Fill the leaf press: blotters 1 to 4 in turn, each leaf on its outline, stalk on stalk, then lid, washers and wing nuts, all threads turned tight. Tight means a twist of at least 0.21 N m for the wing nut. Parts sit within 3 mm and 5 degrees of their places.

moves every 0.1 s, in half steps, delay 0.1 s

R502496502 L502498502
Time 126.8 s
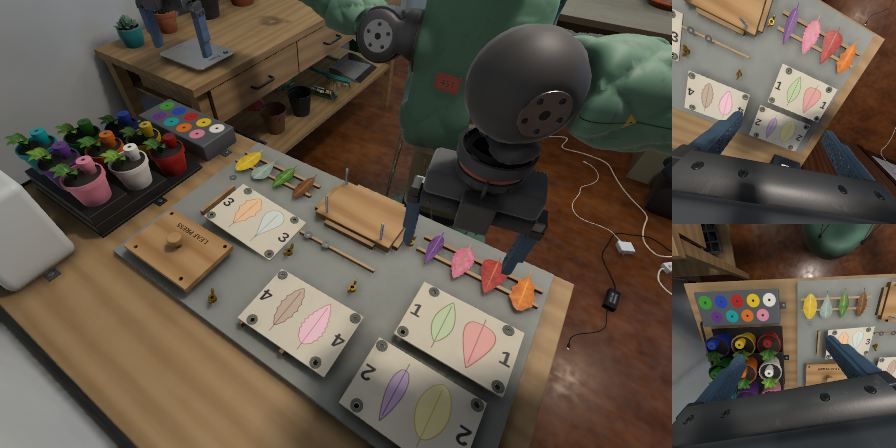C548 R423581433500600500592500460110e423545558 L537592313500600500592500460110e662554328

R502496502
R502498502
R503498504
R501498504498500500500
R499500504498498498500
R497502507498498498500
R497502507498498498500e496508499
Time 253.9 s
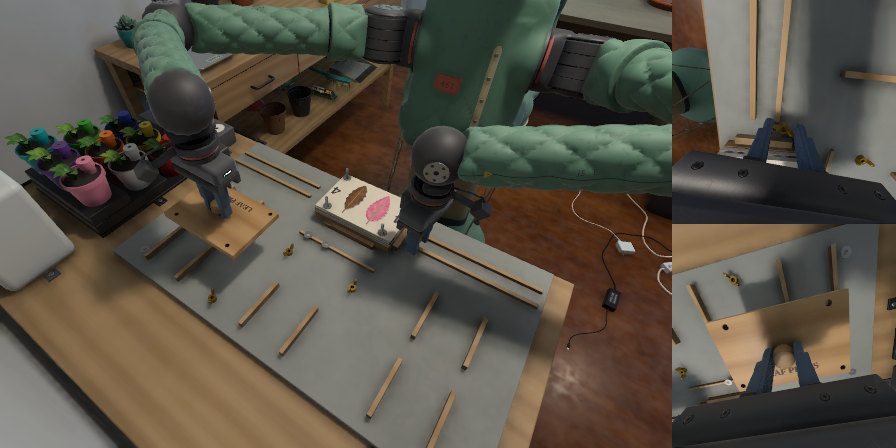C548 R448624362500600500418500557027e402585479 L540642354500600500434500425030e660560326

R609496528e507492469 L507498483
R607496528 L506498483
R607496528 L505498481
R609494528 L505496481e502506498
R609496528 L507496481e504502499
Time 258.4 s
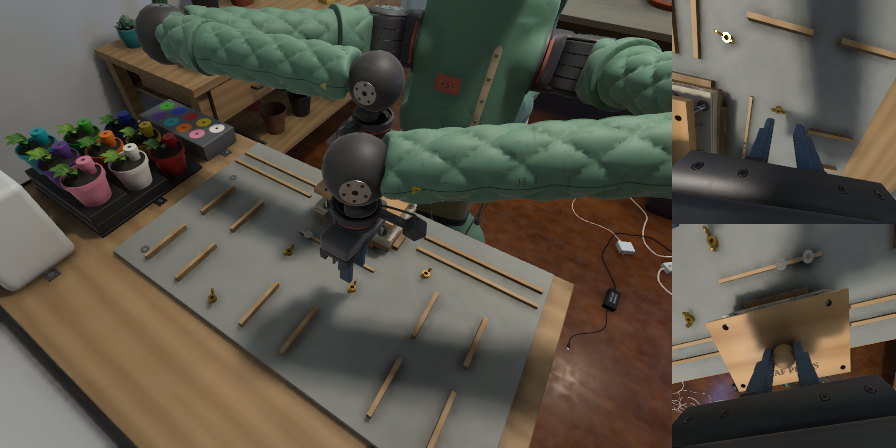C548 R516625380500600500418500557027e412577450 L507628331500600500444500417028e632555327

L502498502
hold
R504500499
R504504499
R502508502
R502508502
R502506502
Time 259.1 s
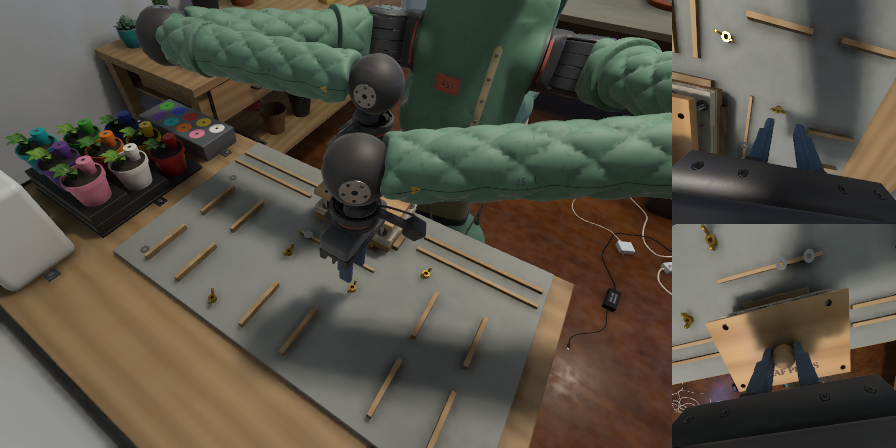C548 R516627379500600500418500557027e412578449 L507628331500600500444500417028e632556327

R502504502
hold
hold
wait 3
R504504499
R504512499
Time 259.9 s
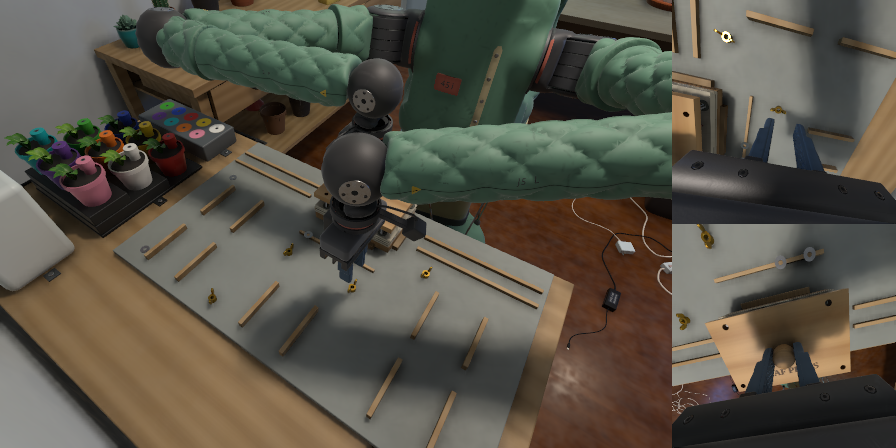C548 R516628380500600500418500557027e412579449 L507628331500600500444500417028e632556327

R502518502
R502516502e500510498
R502512502
R504506501500500500513
R502502502
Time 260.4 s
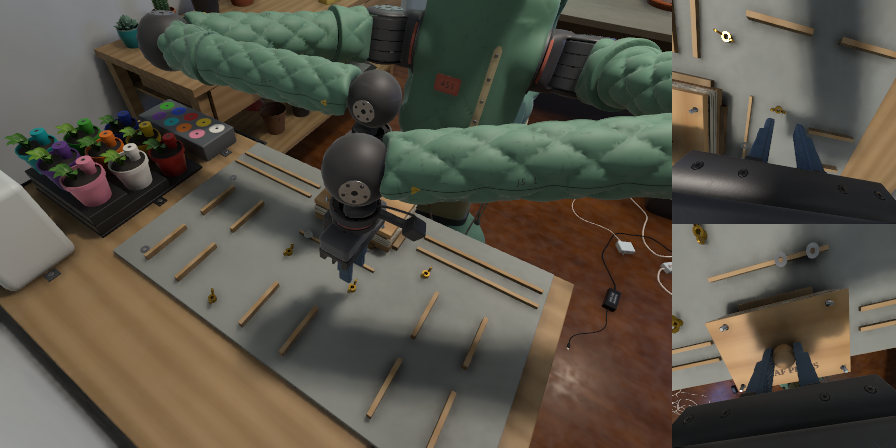C548 R516633379500600500418500557027e412580449 L507628331500600500444500417028e632556327

hold
hold
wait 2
R500486502 L502494502
R497472505 L502490502
R485462508500502502500 L503486504
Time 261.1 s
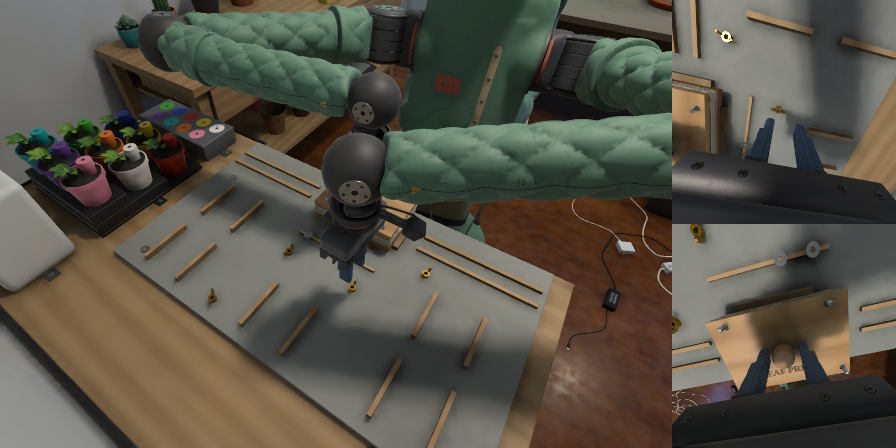C548 R515633379500600500418500557040e412580449 L507628331500600500444500417028e632556327

R472460514500504502500 L501486508
R455472521498504500500 L498488512
R437488528500506500497e472508571 L493494519
R422496534500508500500 L488496528
R413496538500508500495 L487498536
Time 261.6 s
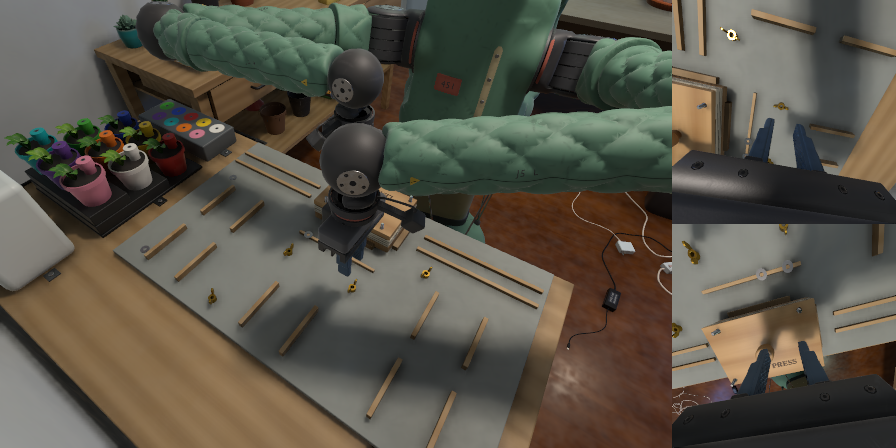C548 R506626384500600500419500559040e408579461 L506626333500600500444500417028e631555328

R405498543500510500500 L488498542
R401496543500510502500e476524609 L485496547
R397496544500510502500e481518614 L481496549
R399496544500510502497 L480496552
R397498544500510500500 L481498551e461498508
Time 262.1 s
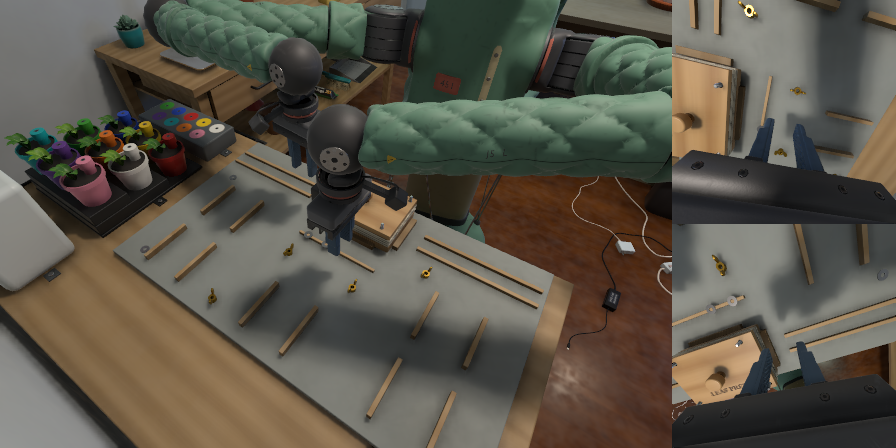C548 R481626394500600500425500566035e401584490 L501626344500600500444500417028e626553329

R399500544500510500500 L483498549
R399510544500510502500 L484506543
R403522541500510502497 L489516536
R413538538500508502500 L492532528
R424552534500506502500 L493546523e469524499
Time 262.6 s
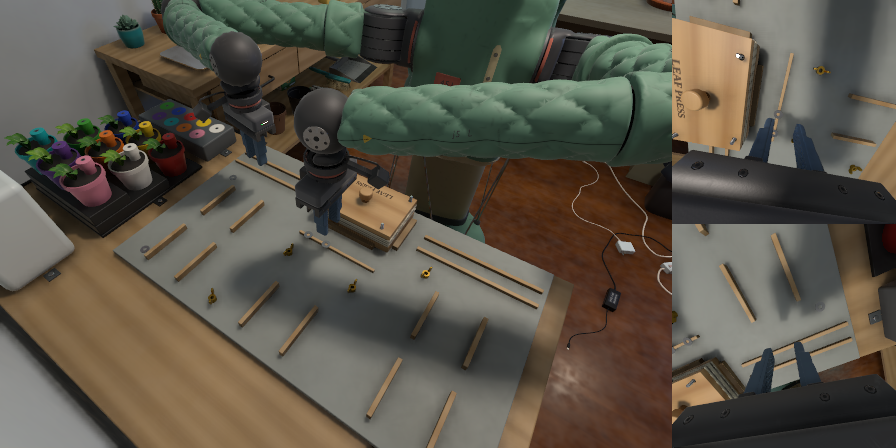C548 R454628405500600500431500572029e400591517 L496628356500600500444500417028e619552330

R441556527500506500500 L496552515
R454550519500506500500 L499548508
R470536513 L503536504
R481522509 L502522502
R493506505 L502506500
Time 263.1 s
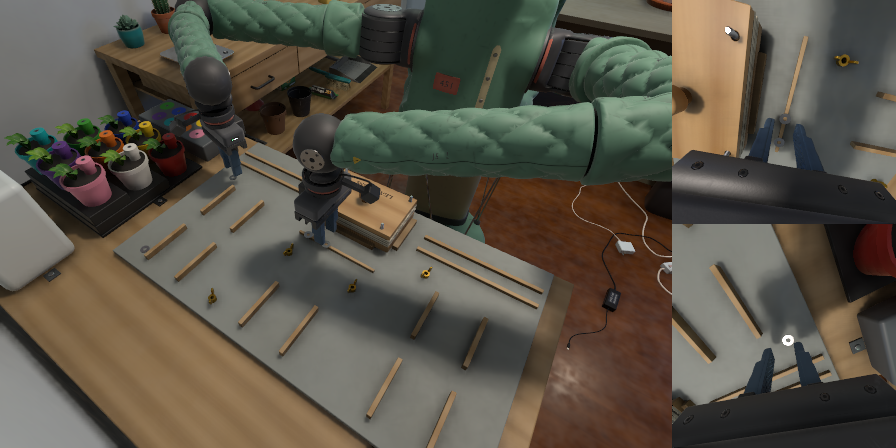C548 R439642412500600500435500576029e403596532 L495640359500600500444500417028e615558329

L502500502
hold
hold
hold
R502504502 L504504499
R502512502 L504512499
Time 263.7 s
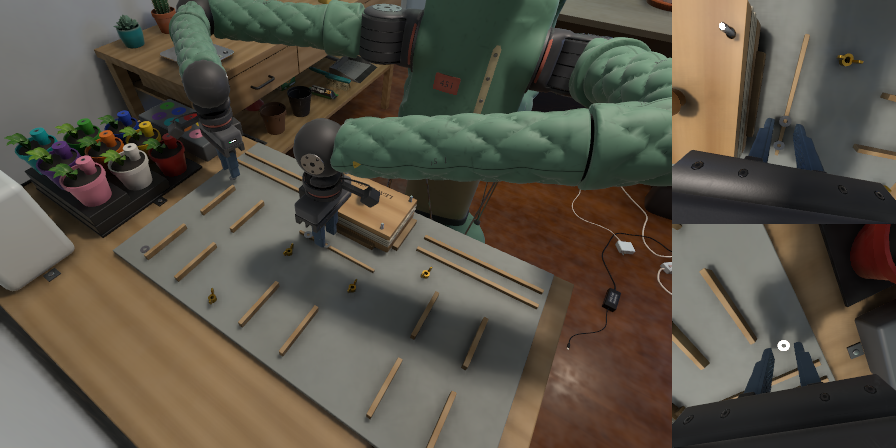C548 R437643412500600500435500576029e403597533 L495641359500600500444500417028e615558329

R504516499 L504518499
R504516499 L502518500
R502512500 L502512500
R500506502 L502506500e486506502
R502500502 Le488502502
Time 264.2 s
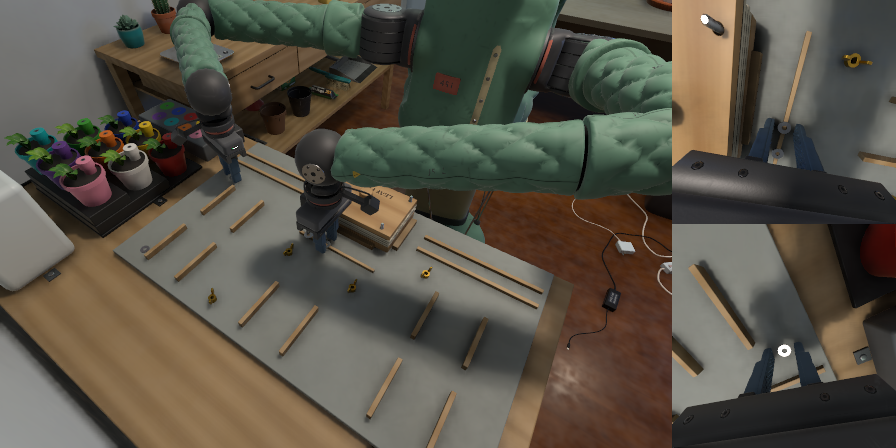C548 R438648412500600500435500576029e403597533 L495646359500600500444500417028e615561328

hold
hold
R502498502500500500487 L502498502500500500488
hold
hold
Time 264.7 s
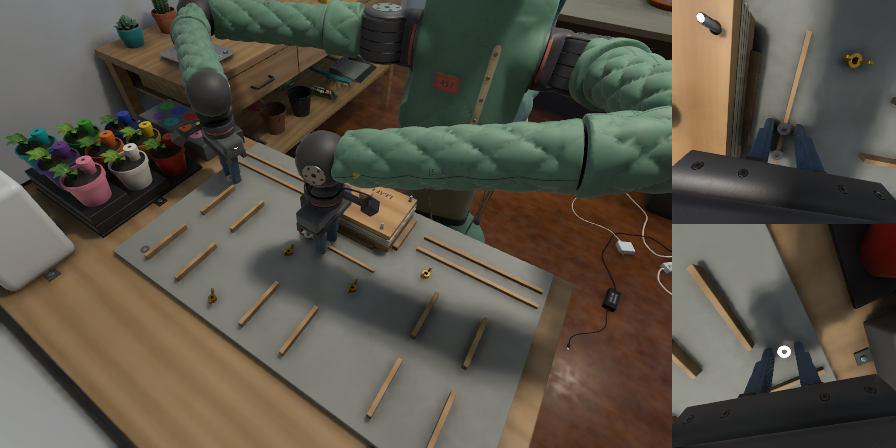C548 R438648412500600500435500576029e403597533 L495646359500600500444500417020e614560329

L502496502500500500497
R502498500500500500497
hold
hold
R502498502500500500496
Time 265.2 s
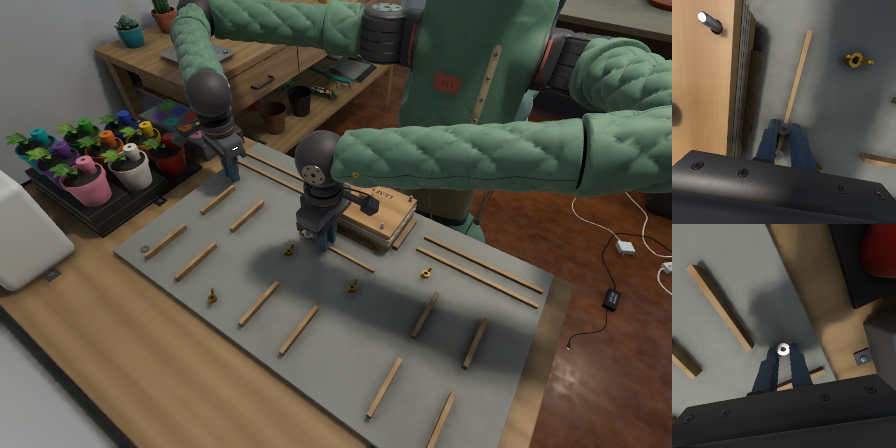C548 R437648412500600500435500576016e403597533 L495646359500600500444500417017e614560329

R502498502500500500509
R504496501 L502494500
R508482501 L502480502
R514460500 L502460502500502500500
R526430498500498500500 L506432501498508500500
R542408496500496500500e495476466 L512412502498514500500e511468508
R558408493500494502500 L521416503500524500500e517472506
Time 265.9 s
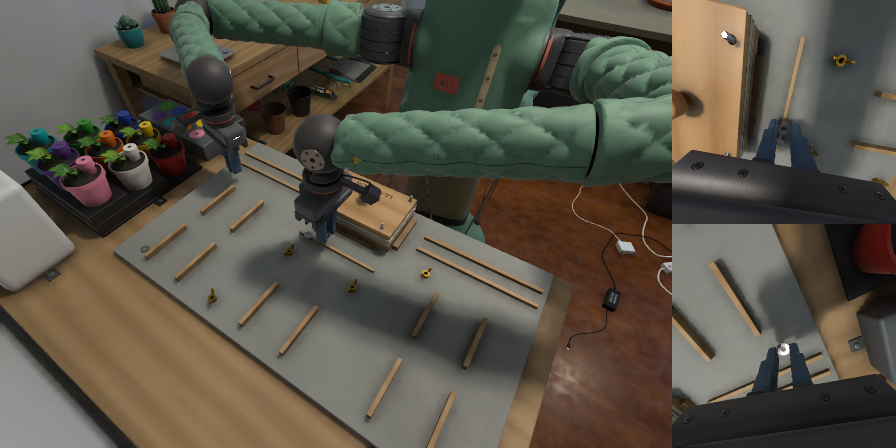C548 R441638412500600500434500575016e402596532 L496636359500600500440500420017e616557329

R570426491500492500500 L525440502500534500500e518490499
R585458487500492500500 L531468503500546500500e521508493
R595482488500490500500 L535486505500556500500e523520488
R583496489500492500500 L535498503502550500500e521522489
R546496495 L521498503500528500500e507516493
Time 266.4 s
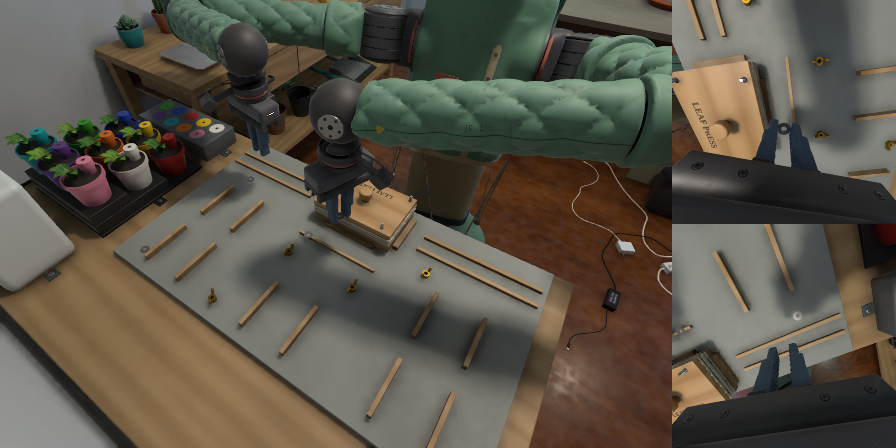C548 R461626409499600500428500570015e401590519 L503626359500600500415500447017e623554329

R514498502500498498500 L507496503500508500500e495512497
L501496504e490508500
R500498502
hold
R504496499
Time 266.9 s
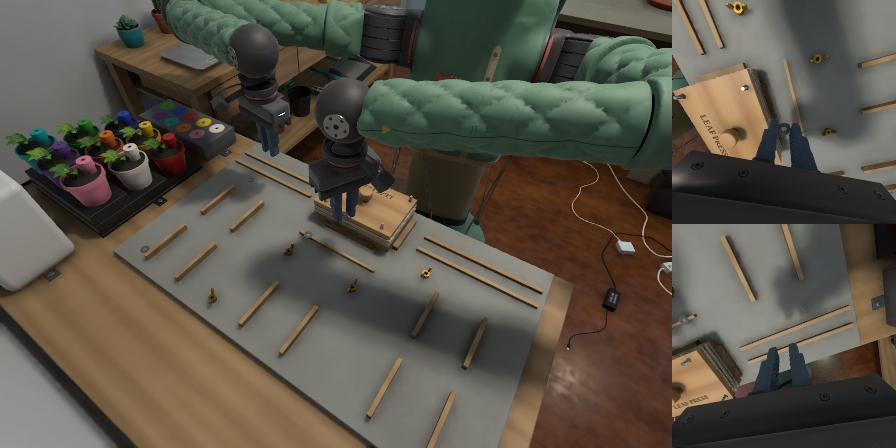C548 R464626409500600500428501569015e400589515 L504626360500600500411500454017e625554328

R500498502500502500500
R496498503500504500503
R488498504500508500500 L507498503500504500500
R481498505500514500506 L515496504500512500500
R472506504500520500500 L529496504500522500500
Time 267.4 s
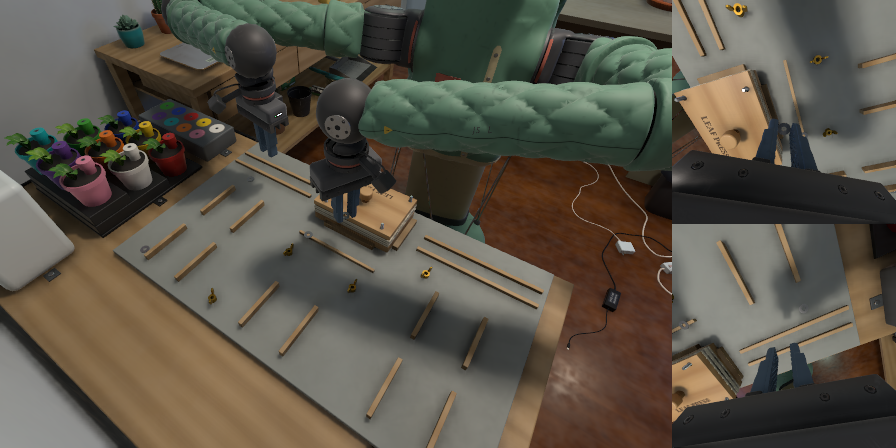C548 R462626409500600500431501572021e400589516 L505626360500600500410500455017e626555328

R466516505500524502504 L543498506500534500500
R462534506500526502500 L552502506500542500500e535516491
R460548506500528500500 L554502508500544500500
R462556506500526500500 L554504508500544500500
R471554506500520500503 L552508508500542500500
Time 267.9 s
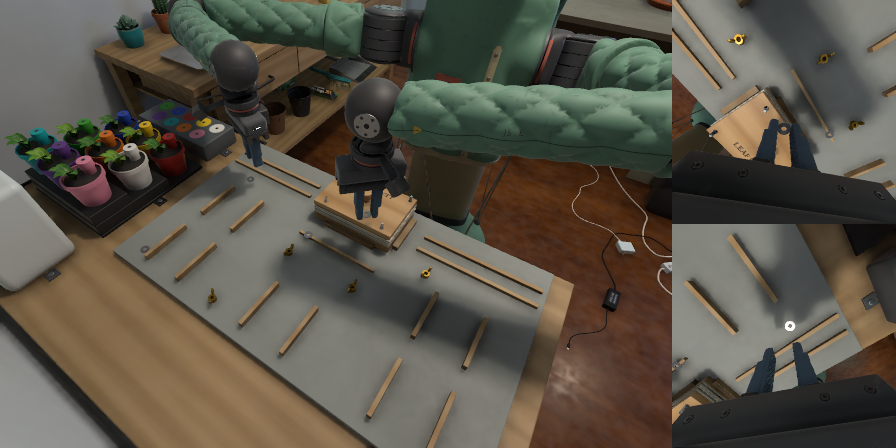C548 R452635410500600500448500586025e401593523 L516627361500600500401500487017e635557326

R482542503500514502500 L539510506500532500500
R488526502500510502500 L525506504500520500500
R494510501 L514502502
L508500501500504500500
L504498501
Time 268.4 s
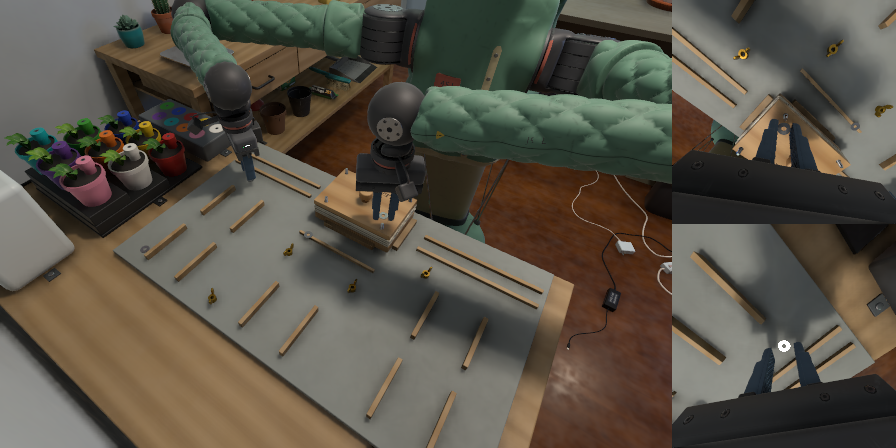C548 R448643411500600500457500590028e402596527 L523629362500600500400500507017e643561325

hold
hold
R502500502 L499500496
R502504502 L499502490
R502510500 L500506490
R504510499 L501506492e492504499
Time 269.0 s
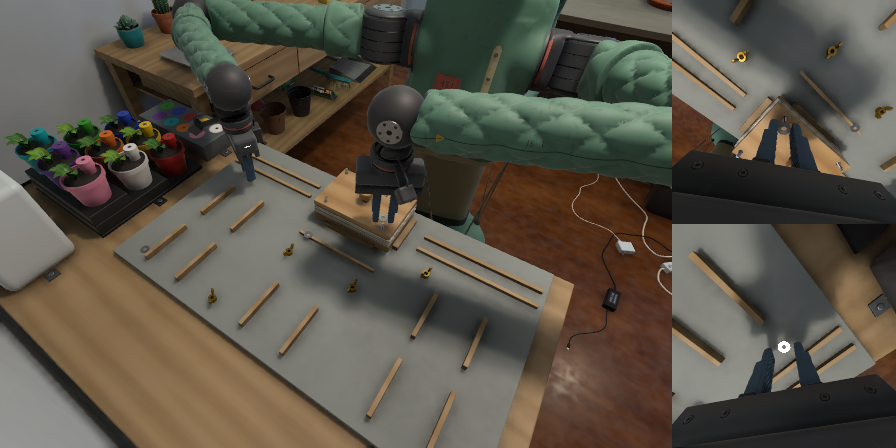C548 R448644411500600500457500590028e402596527 L522629361500600500400500508017e643562325

R504510501 L501508496
R502508502 L502508500
R502508502 L502510502
R502506500 L502512502
L502512502
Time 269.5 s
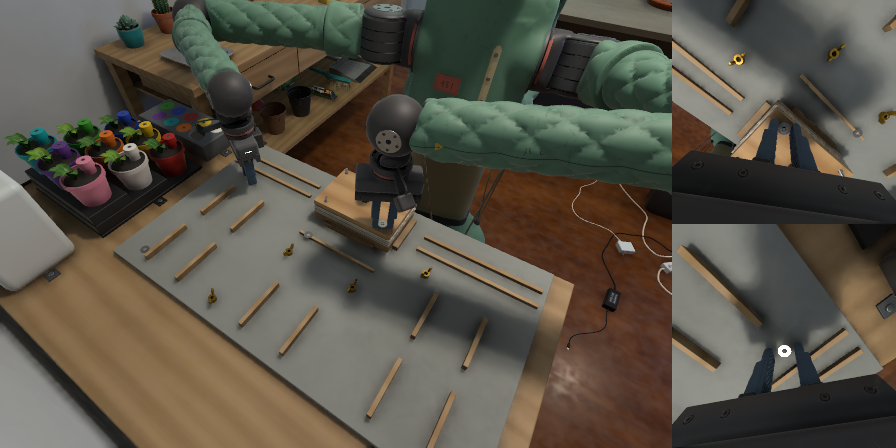C548 R448647411500600500457500590028e402597527 L522633360500600500400500508017e643562324

R502500502 L502508502
hold
L502500502
R502498502500500500487 L502498500500500500509
hold
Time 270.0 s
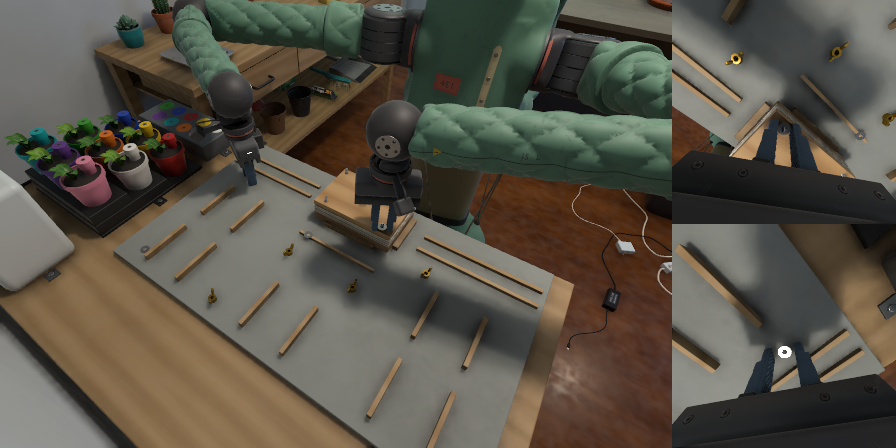C548 R448648411500600500457500590028e402597527 L522635360500600500400500508017e642564324

hold
hold
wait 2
R508482501 L500484502500498500500
R514460500 L494470503500494500500
R528430496e496478474 L483458505500488502500
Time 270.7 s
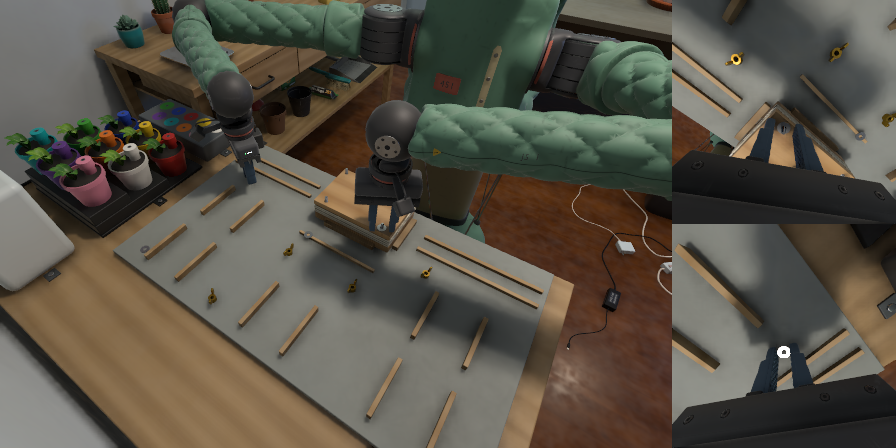C548 R449647411500600500457500590017e402597527 L522634360500600500400500507026e642563324

R542408496 L471454506500480502500
R558408493 L457468509500472500500e449478510
R571428491 L443486509500464500500e431482510
R585458487 L427496511500454500500e417488513
R599480485 L417496513500448500500e407490516
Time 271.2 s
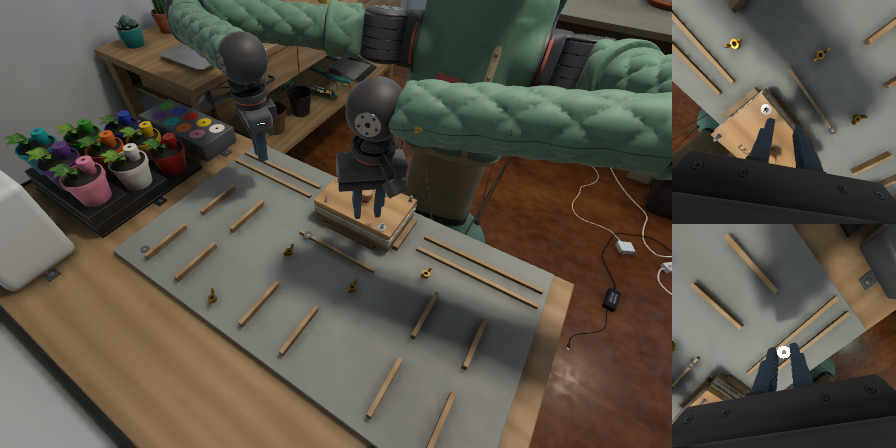C548 R460628409500600500457500590017e401590518 L513626361500600500401500487026e633557326

R605494486 L417498515500448500500e410494518
R611496487 L421496514498450502500e414496519
R609498487 L435504512498458502500e426502517
R607498486 L447514508500466500500e435510514
R597500487 L462532506500474500500e449520508
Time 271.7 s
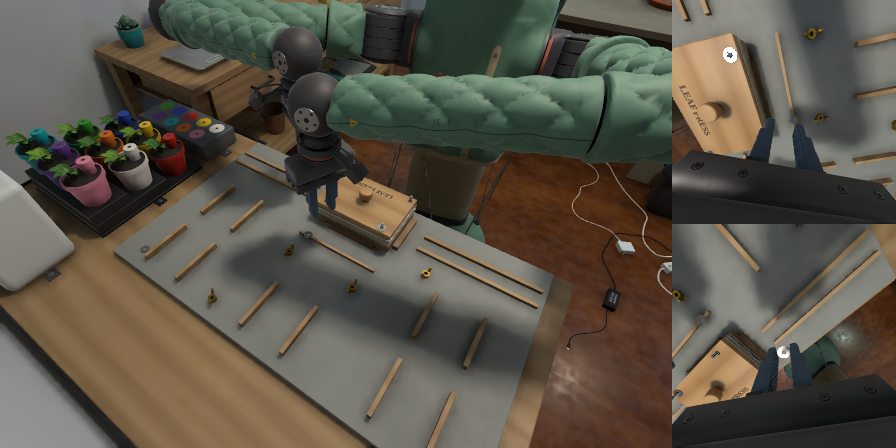C548 R486626405499600500457500590017e401583495 L492626364500600500416500446026e613554331

R585504489 L475546506500482502500e460528502
R568508492 L488552504e473530498
R552510494 L496548503e481534495
R536508497 L500534502498500500500
R522502499 L502522502
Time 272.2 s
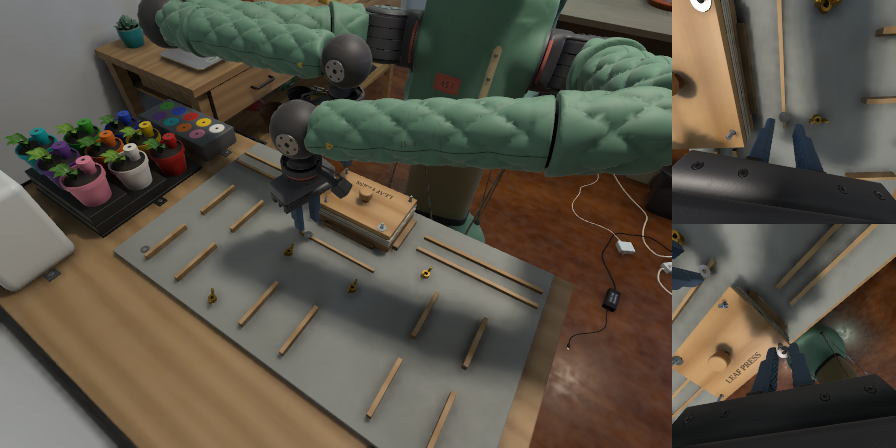C548 R506628402500600500457500590017e404579474 L486638365500600500424500435026e605558332

R512500500
R506498501
L502496502
hold
hold
hold
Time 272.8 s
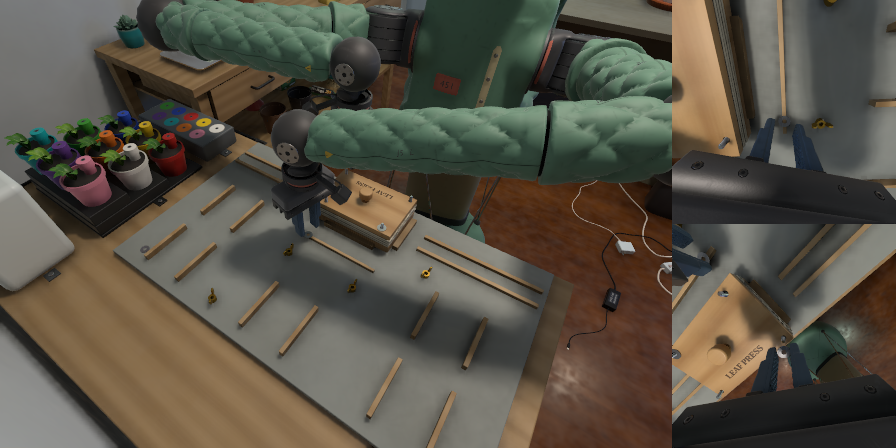C548 R508629401500600500457500590017e405579470 L486641365500600500424500435026e605560332

R496500499 L502500500
R491502497 L502504500
R491504497 L502508500
R495506497 L504510499
R500508498 L504510501
R502508500 L504510501
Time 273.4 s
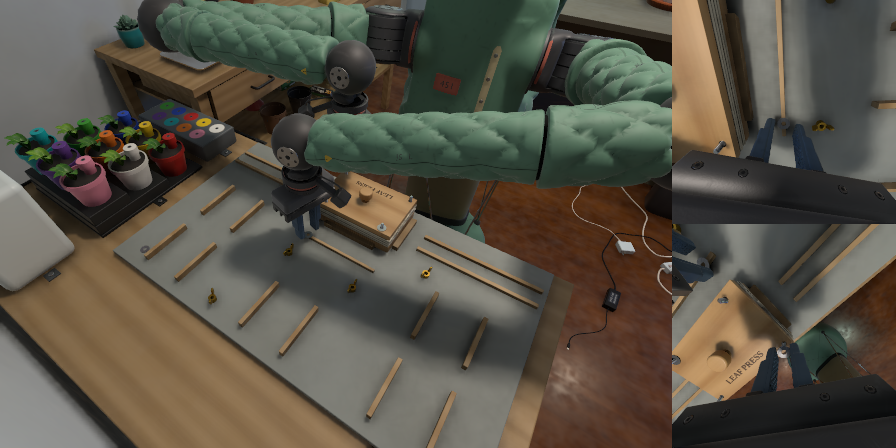C548 R506630401500600500457500590017e404580472 L486643365500600500424500435026e605561331

R502510502 L502508502
R502512502500500500497 L502506502
R502512502
R502510500 L502500500
L502498500
